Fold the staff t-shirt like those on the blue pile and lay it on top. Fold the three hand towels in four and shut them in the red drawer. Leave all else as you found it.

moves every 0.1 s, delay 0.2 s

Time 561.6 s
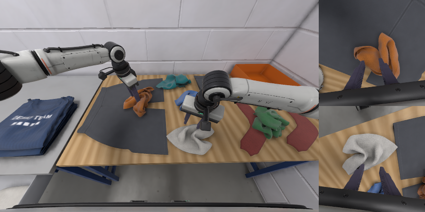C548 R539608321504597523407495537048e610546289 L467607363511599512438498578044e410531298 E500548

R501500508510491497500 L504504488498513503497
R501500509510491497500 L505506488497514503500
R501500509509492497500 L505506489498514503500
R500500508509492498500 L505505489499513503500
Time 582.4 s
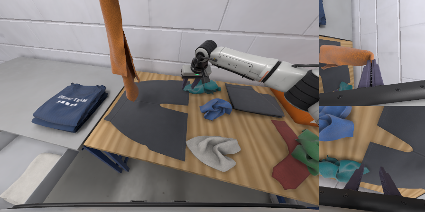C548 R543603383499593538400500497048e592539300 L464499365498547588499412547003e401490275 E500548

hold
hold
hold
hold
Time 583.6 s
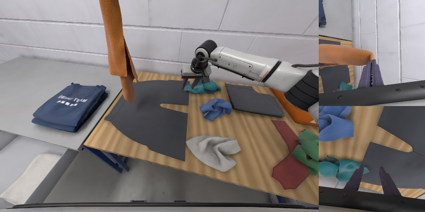C548 R543603383499593538400500497048e592539300 L464499365498547588499412547003e401490275 E500548

hold
hold
hold
hold
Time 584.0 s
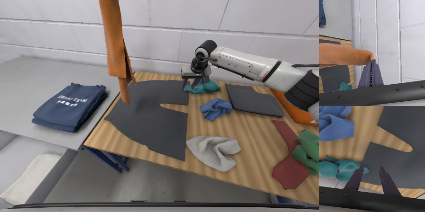C548 R543603383499593538400500497048e592539300 L464499365498547588499412547003e401490275 E500548

hold
hold
hold
hold
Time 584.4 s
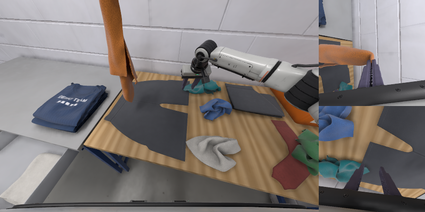C548 R543603383499593538400500497048e592539300 L464499365498547588499412547003e401490275 E500548

hold
hold
hold
hold
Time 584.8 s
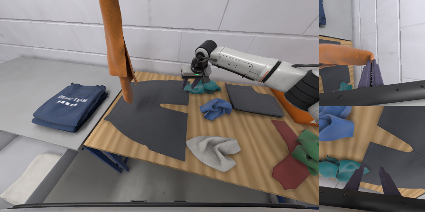C548 R543603383499593538400500497048e592539300 L464499365498547588499412547003e401490275 E500548

hold
hold
hold
hold
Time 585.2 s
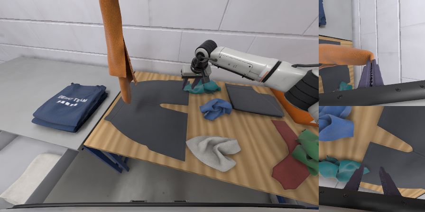C548 R543603383499593538400500497048e592539300 L464499365498547588499412547003e401490275 E500548

hold
hold
hold
hold
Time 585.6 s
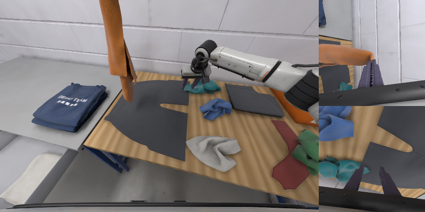C548 R543603383499593538400500497048e592539300 L464499365498547588499412547003e401490275 E500548

hold
hold
hold
hold
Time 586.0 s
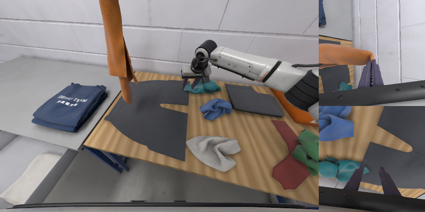C548 R543603383499593538400500497048e592539300 L464499365498547588499412547003e401490275 E500548

hold
hold
hold
hold
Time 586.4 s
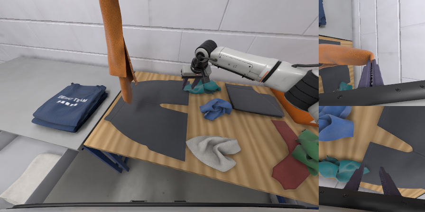C548 R543603383499593538400500497048e592539300 L464499365498547588499412547003e401490275 E500548

hold
hold
hold
hold
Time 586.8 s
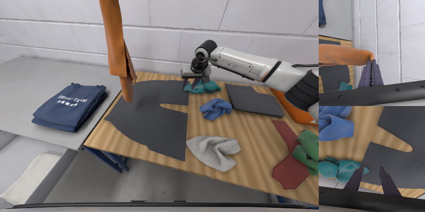C548 R543603383499593538400500497048e592539300 L464499365498547588499412547003e401490275 E500548

hold
hold
hold
hold
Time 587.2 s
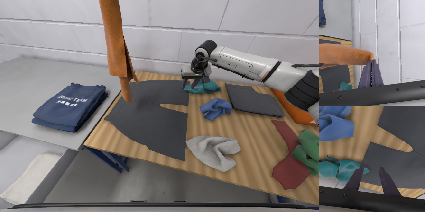C548 R543603383499593538400500497048e592539300 L464499365498547588499412547003e401490275 E500548

hold
hold
hold
hold
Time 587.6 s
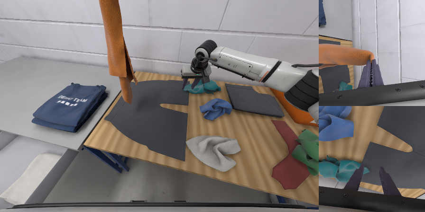C548 R543603383499593538400500497048e592539300 L464499365498547588499412547003e401490275 E500548

hold
hold
hold
hold
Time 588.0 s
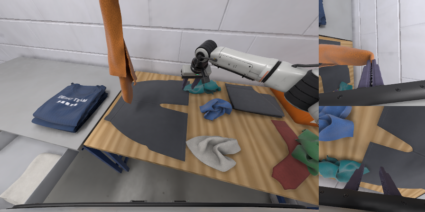C548 R543603383499593538400500497048e592539300 L464499365498547588499412547003e401490275 E500548

hold
hold
hold
hold
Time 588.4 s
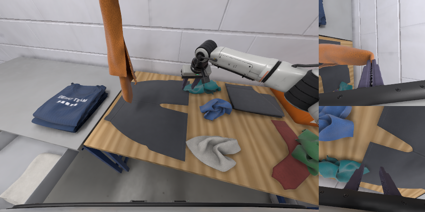C548 R543603383499593538400500497048e592539300 L464499365498547588499412547003e401490275 E500548

hold
hold
hold
hold
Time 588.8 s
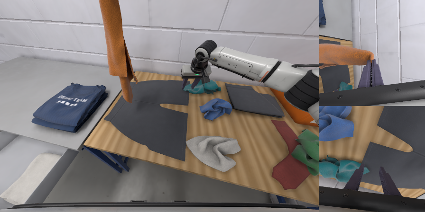C548 R543603383499593538400500497048e592539300 L464499365498547588499412547003e401490275 E500548

hold
hold
hold
hold
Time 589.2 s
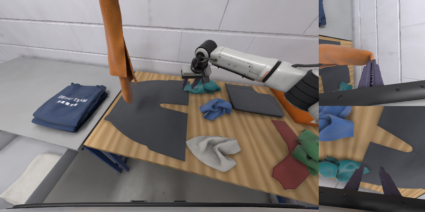C548 R543603383499593538400500497048e592539300 L464499365498547588499412547003e401490275 E500548

hold
hold
hold
hold
hold
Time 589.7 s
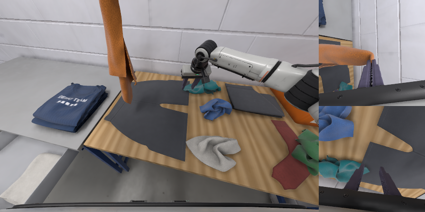C548 R543603383499593538400500497048e592539300 L464499365498547588499412547003e401490275 E500548

hold
hold
hold
hold
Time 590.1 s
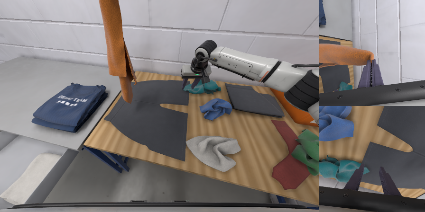C548 R543603383499593538400500497048e592539300 L464499365498547588499412547003e401490275 E500548

hold
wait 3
R501500503501502500500
R502501507502504500500
R503504510504506499500
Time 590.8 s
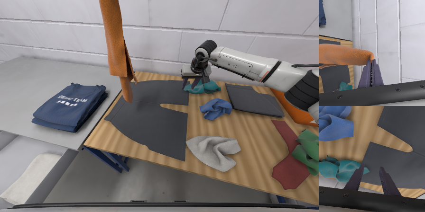C548 R543603383499593538400500497048e592539300 L464499365498547588499412547003e401490275 E500548

R504506513505508499500
R505509515506509499500
R506511516506510499500
R507514517506511499500
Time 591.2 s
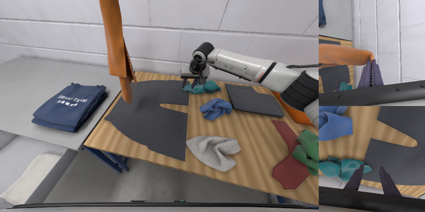C548 R544604387503591542400501506048e590540301 L464499365498547588499412547003e401490275 E500548

R508516517507511499500
R507518517507511499500
R508518517507511499500
R508520517506510498500
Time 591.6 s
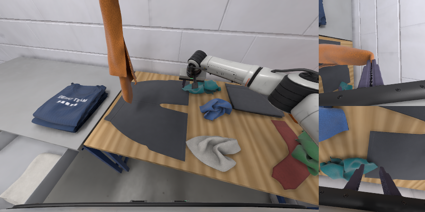C548 R547610395512586549402501522048e585544302 L464499365498547588499412547003e401490275 E500548

R508522516505508498500
R507523514505506499500
R507522511504504499500
R505518509502503499500
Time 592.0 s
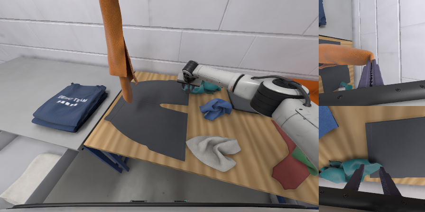C548 R551620403522581554407500538048e574551304 L464500365497547588499412547003e401490275 E500548

R503513507502502499500
R501507503
hold
hold
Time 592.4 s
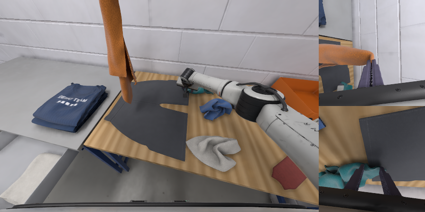C548 R553627406525579556409500541048e568554304 L464500365497547588499412547003e401490275 E500548

hold
hold
hold
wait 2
R501500501500500500493
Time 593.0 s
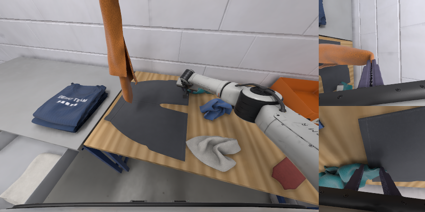C548 R553628406526579556409500541048e568555304 L464499365498547588499412547003e401490275 E500548

R501500502500500500487
hold
R501500501500500500480
R502500502
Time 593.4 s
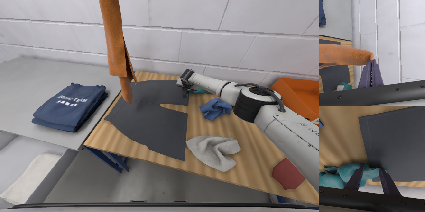C548 R553628407525579556409500541037e567555304 L464500365498547588499412547003e401490275 E500548

R501500502500500500493
R501500501
hold
hold
